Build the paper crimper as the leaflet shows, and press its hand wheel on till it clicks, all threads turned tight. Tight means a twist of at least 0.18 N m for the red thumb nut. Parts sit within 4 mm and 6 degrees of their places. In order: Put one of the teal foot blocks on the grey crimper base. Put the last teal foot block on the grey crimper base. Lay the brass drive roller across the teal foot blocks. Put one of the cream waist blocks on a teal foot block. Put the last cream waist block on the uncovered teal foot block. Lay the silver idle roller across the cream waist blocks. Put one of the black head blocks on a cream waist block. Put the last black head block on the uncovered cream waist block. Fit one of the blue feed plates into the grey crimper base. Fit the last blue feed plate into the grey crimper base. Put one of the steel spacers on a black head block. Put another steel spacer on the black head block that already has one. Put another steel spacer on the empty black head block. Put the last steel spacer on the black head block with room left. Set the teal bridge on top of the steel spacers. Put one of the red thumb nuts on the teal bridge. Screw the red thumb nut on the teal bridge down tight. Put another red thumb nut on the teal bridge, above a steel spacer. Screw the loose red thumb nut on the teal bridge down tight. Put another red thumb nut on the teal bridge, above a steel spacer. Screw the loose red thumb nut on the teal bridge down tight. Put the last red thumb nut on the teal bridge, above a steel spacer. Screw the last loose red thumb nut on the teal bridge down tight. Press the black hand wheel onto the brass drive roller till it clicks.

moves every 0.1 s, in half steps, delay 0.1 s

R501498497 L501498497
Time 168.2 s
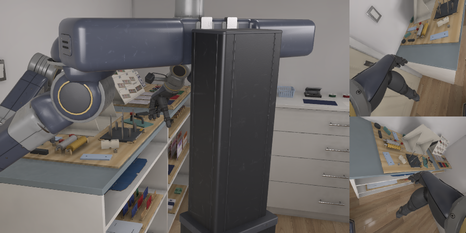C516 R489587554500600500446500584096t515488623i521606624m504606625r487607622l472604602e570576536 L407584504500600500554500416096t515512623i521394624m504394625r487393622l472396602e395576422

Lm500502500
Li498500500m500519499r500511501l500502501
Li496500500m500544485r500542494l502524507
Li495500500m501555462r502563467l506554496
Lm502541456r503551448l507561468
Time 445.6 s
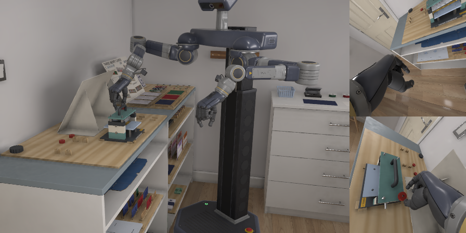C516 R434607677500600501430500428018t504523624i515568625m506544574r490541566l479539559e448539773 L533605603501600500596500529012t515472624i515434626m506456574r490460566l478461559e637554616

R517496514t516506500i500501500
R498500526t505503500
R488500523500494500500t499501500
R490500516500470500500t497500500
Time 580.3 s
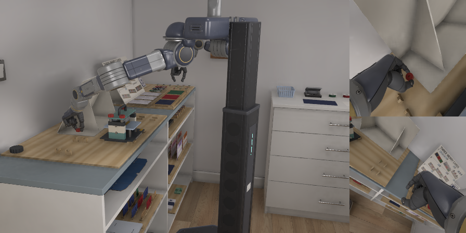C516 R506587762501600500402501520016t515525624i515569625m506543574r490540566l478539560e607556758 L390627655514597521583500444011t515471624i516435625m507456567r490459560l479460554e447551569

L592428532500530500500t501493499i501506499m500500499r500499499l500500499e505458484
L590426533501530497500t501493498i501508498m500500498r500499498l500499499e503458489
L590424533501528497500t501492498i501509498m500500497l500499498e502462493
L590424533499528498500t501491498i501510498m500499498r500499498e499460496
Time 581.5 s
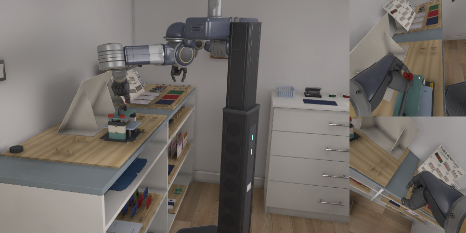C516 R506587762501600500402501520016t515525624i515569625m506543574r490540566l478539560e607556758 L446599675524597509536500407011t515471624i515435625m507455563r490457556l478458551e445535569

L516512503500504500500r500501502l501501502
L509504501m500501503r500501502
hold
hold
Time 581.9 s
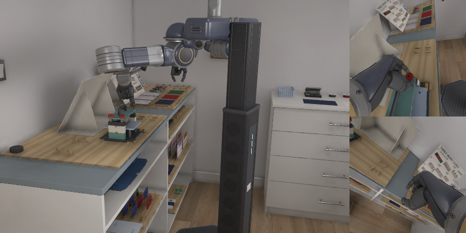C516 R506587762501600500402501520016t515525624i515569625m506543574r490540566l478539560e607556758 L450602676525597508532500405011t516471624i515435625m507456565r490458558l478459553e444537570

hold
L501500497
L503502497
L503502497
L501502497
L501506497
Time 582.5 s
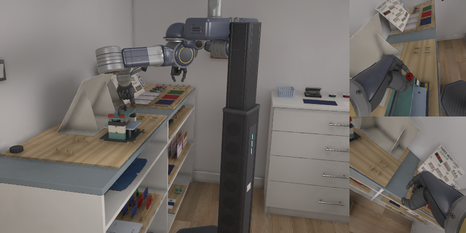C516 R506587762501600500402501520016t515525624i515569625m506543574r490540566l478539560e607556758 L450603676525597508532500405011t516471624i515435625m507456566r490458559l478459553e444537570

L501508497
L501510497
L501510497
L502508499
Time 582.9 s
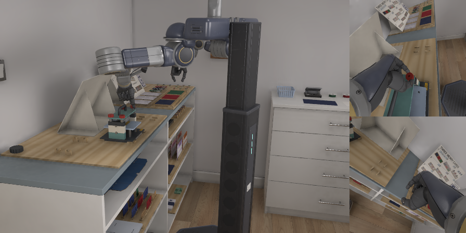C516 R506587762501600500402501520016t515525624i515569625m506543574r490540566l478539560e607556758 L450604676524597508532500405011t516471624i515435625m507456566r490458559l478459553e444538570

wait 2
Lt500497499i500504499r500500501l500500501
Lt500499500i500501500r500500501l500500501
Lt500501500i500499500r500500499l500500499
Lt500502500i500498500r500500499l500500499
hold
Li500499500
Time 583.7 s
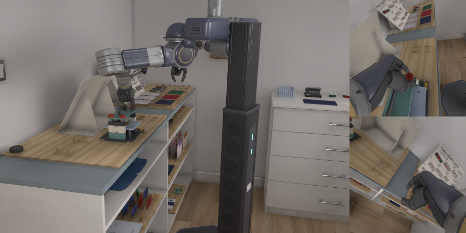C516 R506587762501600500402501520016t515525624i515569625m506543574r490540566l478539560e607556758 L450606676525597508532500405014t515473624i515433625m507456566r490458558l478459553e444539570

L501500497499500504500m500500501r500500501l501500501
L506500500492502521500t500501500i500499500m500500502r500500503l501502503e482464522
L511502503485502540500m499500505r500500504l501502503
L518500511487500540500m499500505l501502503
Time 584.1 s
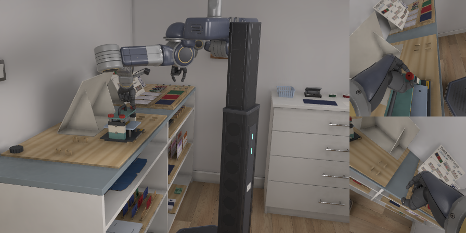C516 R506587762501600500402501520016t515525624i515569625m506543574r490540566l478539560e607556758 L450606676514599504531499405015t515474624i515432625m507456568r490458560l479460555e442536572

L529496520496498520500m500501503r500500502l500500502
L529496525m500500502r500500502l500500502
L512498526m500500502
L491500513r500500502l500500502
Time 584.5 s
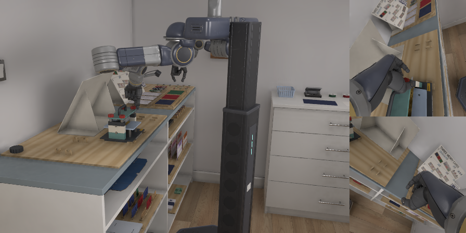C516 R506587762501600500402501520016t515525624i515569625m506543574r490540566l478539560e607556758 L455606681500600500532500405015t515474624i515431625m506457572r490458563l479461558e437539581

L474500489m500500502r500501501e505480490
L459500475r500501501
L449500476t496501500r500501501
L455500470
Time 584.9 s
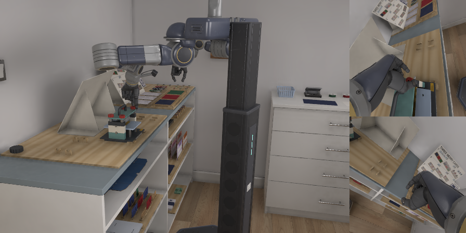C516 R507587762501600500402501520016t515525624i515569625m506543574r490540566l478539560e607556758 L450606679501600500531500405019t525478624i515431625m506457574r490459565l478461559e438536581

L479500452t490493500
L514502456t495495500
L536498489t499499500
L548498514e484518524
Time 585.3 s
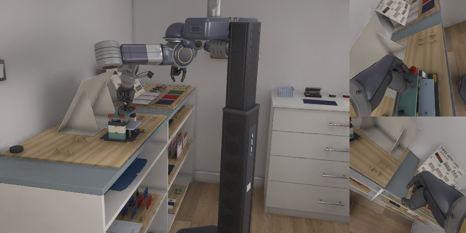C516 R506587762501600500402501520016t515525624i515569625m506543574r490540566l478539560e607556758 L447606672500600500532500405016t514474625i515431625m506457574r490460566l478461559e443533572

L556498518t501500500e484524528
L548500525t501500500i501507499e480524538
L513500542i501508499e474516556
L483500541i500502500e478506544
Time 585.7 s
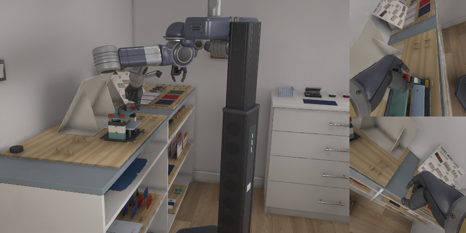C516 R507587762501600500402501520016t515525624i515569625m506543574r490540566l478539560e607556758 L456606677500600500532500405016t515475624i515431625m506457574r490460566l478461559e439538577

L465500509e499492503
L457498482i500499500e511474474
L449498476e511476476
L455500470t491497499e516476470
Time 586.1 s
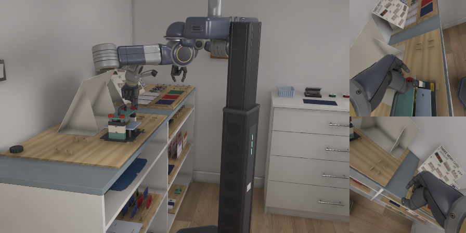C516 R507588762501600500402501520016t515525624i515569625m506543574r490540566l478539560e607556758 L450606679501600500531500405020t524479625i515432625m506457574r490460566l478461559e438536580

L481500453t490492499
L516500457t496495499
L538498488t500499500
L548498512
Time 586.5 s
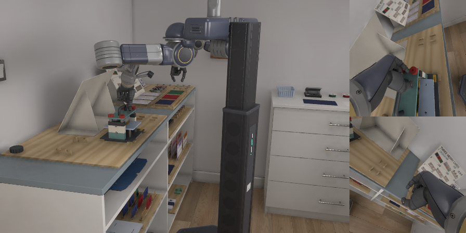C516 R506587762501600500402501520016t515525624i515569625m506543574r490540566l478539560e607556758 L447606672500600500532500405015t513474624i515432625m506457574r490460566l478461559e443533572

L556498518
L546500526i502507499
L514500544i501508499
L483500541i500502500
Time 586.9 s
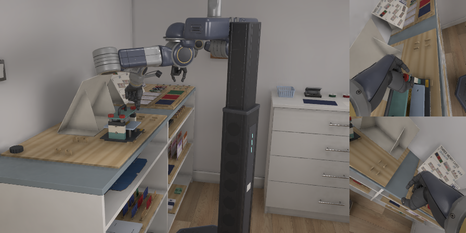C516 R506587762501600500402501520016t515525624i515569625m506543574r490540566l478539560e607556758 L455606676500600500532500405016t515474624i515430625m506457574r490460566l478461559e440539577

L465500509
L457498482e511472474
L449498476e511468476
L455500470t491498499e515474474
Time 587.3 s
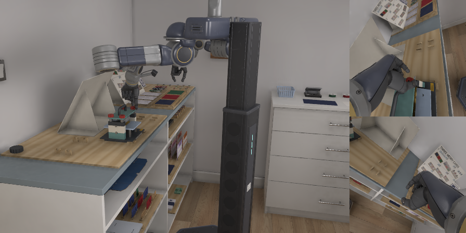C516 R507587762501600500402501520016t515525624i515569625m506543574r490540566l478539560e607556758 L450606679501600500531500405020t524479625i515432625m506457574r490460566l478461559e438538580

L481500453t490492499
L515502455
L538500488t500499500
L548498514
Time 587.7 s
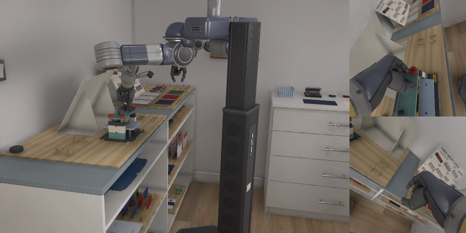C516 R506588762501600500402501520016t515525624i515569625m506543574r490540566l478539560e607556758 L447606672500600500532500405015t513474624i515432625m506457574r490460566l478461559e443534572

L556498518i500501500
L545500524t501500500i501507499
L514498544i501508499
L484498543i501502500e475498548
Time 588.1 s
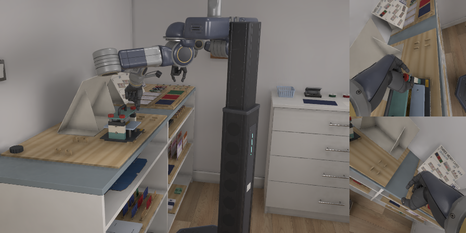C516 R506587762501600500402501520016t515525624i515569625m506543574r490540566l478539560e607556758 L456606677500600500532500405016t515474624i515431625m506457574r490460566l478461559e440540577

L467500508e495480506
L457500482i500499500
L449498476t497500500
L451500484t491498500
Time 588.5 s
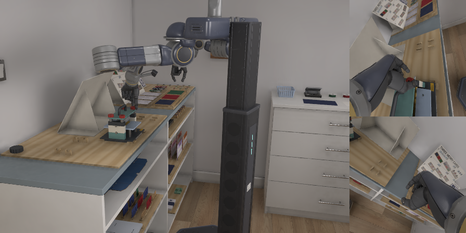C516 R507587762501600500402501520016t515525624i515569625m506543574r490540566l478539560e607556758 L450606679501600500531500405020t524479625i516432625m506457574r490460566l478461559e438538580

L467500494t490492499
Lt495493499
Lt499498499
Lt501500500
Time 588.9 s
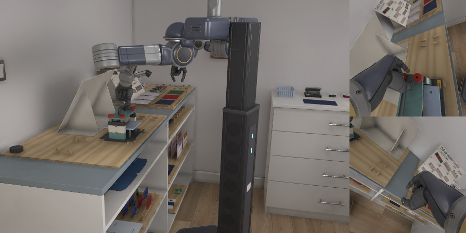C516 R506588762501600500402501520016t515525624i515569625m506543574r490540566l478539560e607556758 L443606678501600500532500405015t514474624i515432625m506457574r490460566l478461559e439536578

hold
hold
L503502497
L503502497
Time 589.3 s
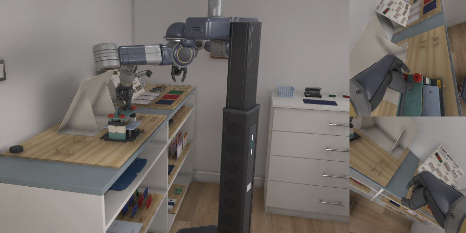C516 R507587762501600500402501520016t515525624i515569625m506543574r490540566l478539560e607556758 L444606678500600500532500405016t515475624i515432625m506457574r490460566l478461559e439536578

hold
hold
L513500469
L523500447
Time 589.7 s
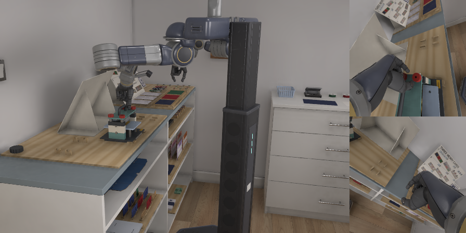C516 R506587762501600500402501520016t515525624i515569625m506543574r490540566l478539560e607556758 L445606677500600500531500405016t515475624i515432625m506457574r490460566l478461559e439536577

L532498469
L540498507
L551500522e481520533
L555500523i501507499e481520533
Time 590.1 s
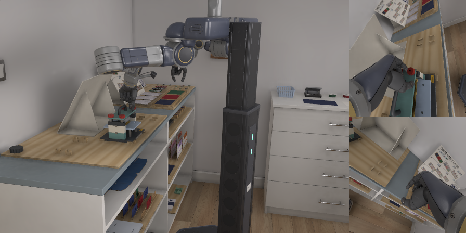C516 R506587762501600500402501520016t515525624i515569625m506543574r490540566l478539560e607556758 L449606672499600500532501405019t515475624i514426626m506457574r490460566l478461559e443538572

L530500535i502511499
L496498549i500505500
L472498523i500501500
L459500490i500499500
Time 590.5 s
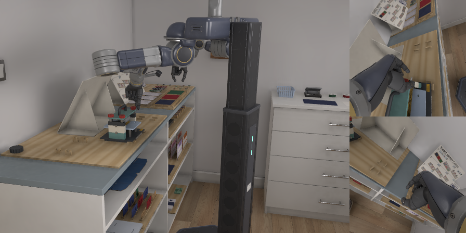C516 R507587762501600500402501520016t515525624i515569625m506543574r490540566l478539560e607556758 L455606681500600500531500405015t515475625i515433626m506457574r490460566l478461559e438542581

L453500477
L451500476i500499500
L469500461t491495499e520472462
L505500450t494494499e529482453
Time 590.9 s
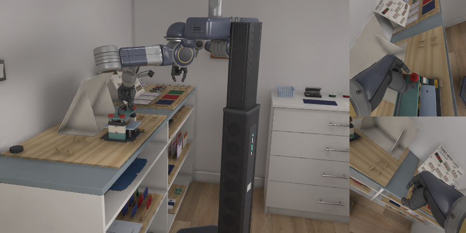C516 R507587762501600500402501520016t515525624i515569625m506543574r490540566l478539560e607556758 L446606677500600500532500405018t516477625i515432625m506457574r490460566l478461559e440538577

L532498473t499498500
L544498507t501500500
L552498519
L557498520
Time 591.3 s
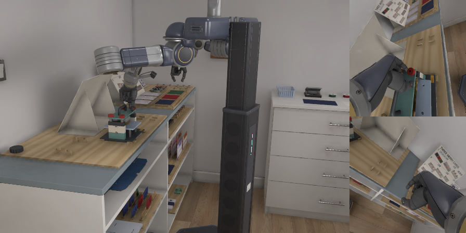C516 R506587762501600500402501520016t515525624i515569625m506543574r490540566l478539560e607556758 L450606673500600500532500405019t514474625i514424626m506457574r490460566l478461559e443538572

L530500535i502510499
L496500547
L472500523i500501500
L459500490e506474486
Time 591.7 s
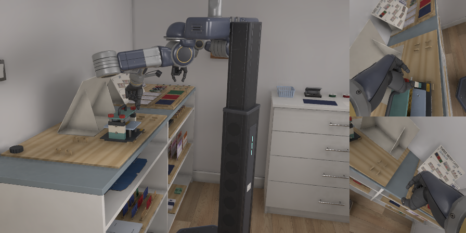C516 R507587762501600500402501520016t515525624i515569625m506543574r490540566l478539560e607556758 L454606681500600500531500405015t515475624i516433625m506457574r490460566l478461559e438543581

L453498477
L451498476
L472500463t491494499
L505502450t495494499
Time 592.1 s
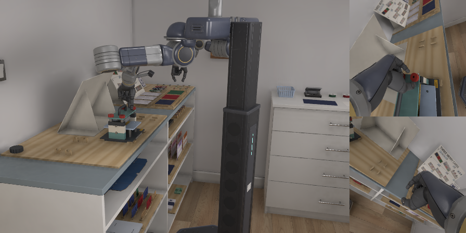C516 R507587762501600500402501520016t515525624i515569625m506543574r490540566l478539560e607556758 L446606677500600500532500405020t517479625i515432625m506457574r490460566l478461559e440538577

L532500473t499498500
L544498507t501500500
L552498519t502501500
L557498520
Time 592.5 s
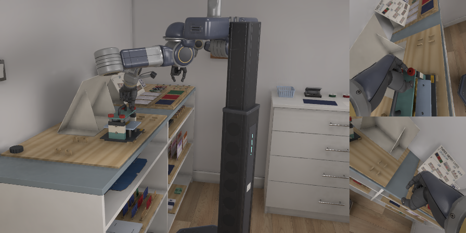C516 R506587762501600500402501520016t515525624i515569625m506543574r490540566l478539560e607556758 L450606673500600500532500405019t514474624i514425626m506457574r490460566l478461559e443539572

L530498535i502509499e475516548
L496498549e469502562
L472500523i500501500e487492527
L459500490e508484479
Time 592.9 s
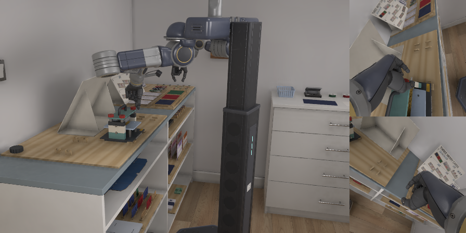C516 R507587762501600500402501520016t515525624i515569625m506543574r490540566l478539560e607556758 L454606681500600500531500405015t515475624i516433625m506457574r490460566l478461559e438543581

L453500477i499499500e514480471
L451500476t494499500e513478473
L471500461t491494499e522480462
L505500450t494493499
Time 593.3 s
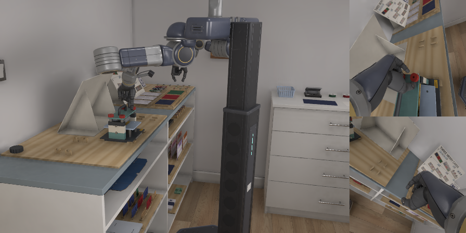C516 R507587762501600500402501520016t515525624i515569625m506543574r490540566l478539560e607556758 L447606678500600500532500405021t518480625i515432626m506457574r490460566l478461559e440539577

L532498473t499498500
L544498505t501500500
L550500518
L557500520i501506499
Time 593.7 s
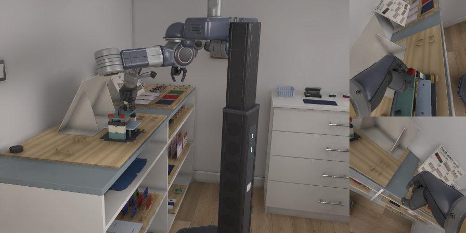C516 R506587762501600500402501520016t515525624i515569625m506543574r490540566l478539560e607556758 L449606672500600500532500405017t514474624i514427626m506457574r490460566l478461559e443539572

L530500535i502510499
L496498549i501505499
L472500523i500501500
L459500490i500499500e505472484
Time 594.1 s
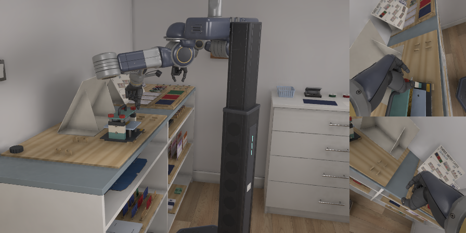C516 R507587762501600500402501520016t515525624i515569625m506543574r490540566l478539560e607556758 L454606681500600500531500405015t515474624i515433625m506457574r490460566l478461559e438544581

L453498477501500502500e511470476
L448498481
L462500491t491494499
L485500498t494493499
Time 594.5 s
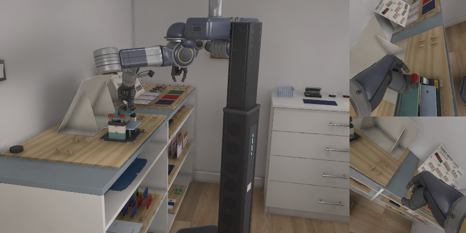C516 R507587762501600500402501520016t515525624i515569625m506543574r490540566l478539560e607556758 L445606678500600500532500405018t516478625i515432625m506457574r490460566l478461559e440539577

Lt499498500
Lt501500500
hold
hold
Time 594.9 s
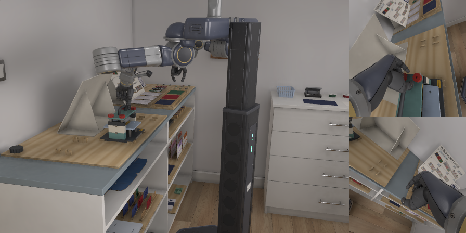C516 R506588762501600500402501520016t515525624i515569625m506543574r490540566l478539560e607556758 L444606678500600500531500405015t514474624i515432625m506457574r490460566l478461559e440539577

L509500470
L521500447
L533500471
L542500508
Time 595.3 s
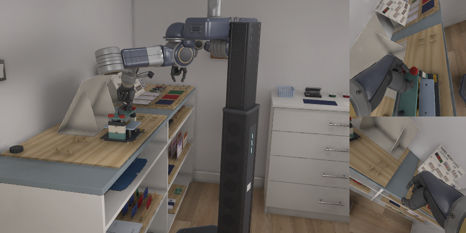C516 R506587762501600500402501520016t515525624i515569625m506543574r490540566l478539560e607556758 L447606671500600500532500405015t514474624i515432625m506457574r490460566l478461559e444538571

L550500520
L557500522e481520533
L530500535i502510499
L496498547
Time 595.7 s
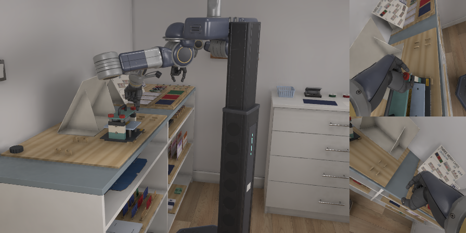C516 R506588762501600500402501520016t515525624i515569625m506543574r490540566l478539560e607556758 L455606675500600500532500405017t514474624i515428626m506457574r490460566l478461559e441543575

L472498523i500501500
L459500490
L453500477
L449500476
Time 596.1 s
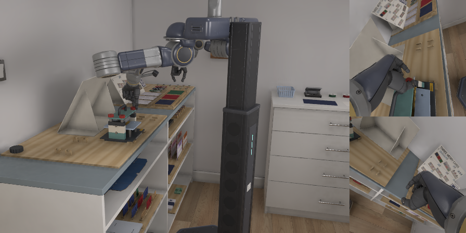C516 R506588762501600500402501520016t515525624i515569625m506543574r490540566l478539560e607556758 L451606679501600500531500405018t522477625i516432625m506457574r490460566l478461559e439543579

L469500461t490494499
L505500450e530482449
L532498473t499499500
L544498507t502500500
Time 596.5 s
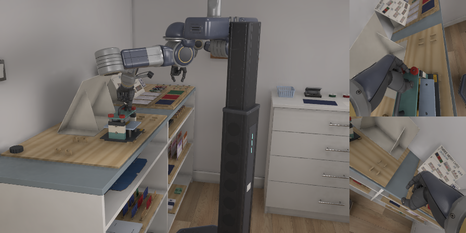C516 R506588762501600500402501520016t515525624i515569625m506543574r490540566l478539560e607556758 L446606672500600500532500405015t513474624i516432625m506457574r490460566l478461559e444539571

L552500519
L557500520
L529500533i501509499
L496498547
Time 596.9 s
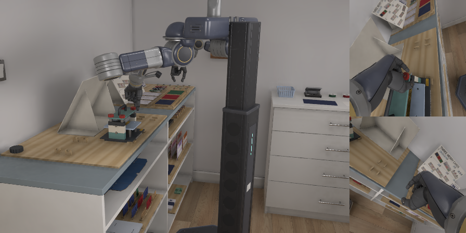C516 R506588762501600500402501520016t515525624i515569625m506543574r490540566l478539560e607556758 L455606675500600500532500405017t515474624i515429626m506457574r490460566l478461559e442544575

L472500523i500501500
L459500490e505476484
L453498477i500499500
L451498476t493499500
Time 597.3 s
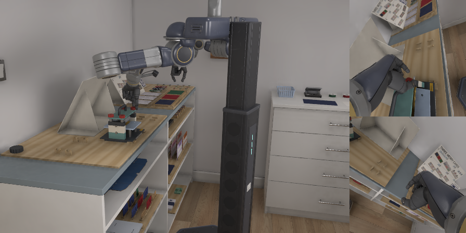C516 R506588762501600500402501520016t515525624i515569625m506543574r490540566l478539560e607556758 L451606680501600500531500405017t523477625i515432625m506457574r490460566l478461559e439543579

L471500461t490495499
L504502451t494494499
L532500473t500499500
L544498507
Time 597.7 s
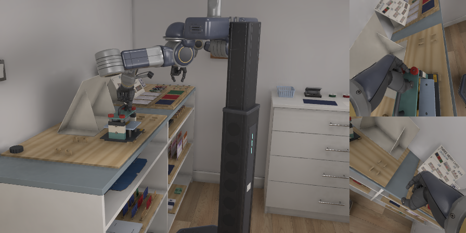C516 R506588762501600500402501520016t515525624i515569625m506543574r490540566l478539560e607556758 L447606672500600500532500405015t513474624i515432625m506457574r490460566l478461559e444540571

L552498519e482520531
L557498520i501506499
L529498533i502510499
L494498548i501505500
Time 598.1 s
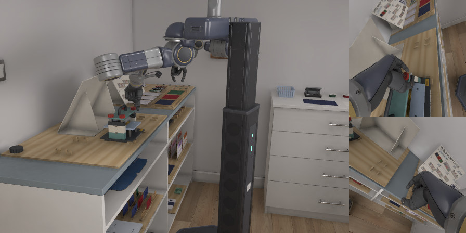C516 R506587762501600500402501520016t515525624i515569625m506543574r490540566l478539560e607556758 L456606676500600500532500405016t515475624i515431625m506457574r490460566l478461559e442544575

L470500524i500501500
L459500490i499499500
L453500477
L452500479t494500499i500498500
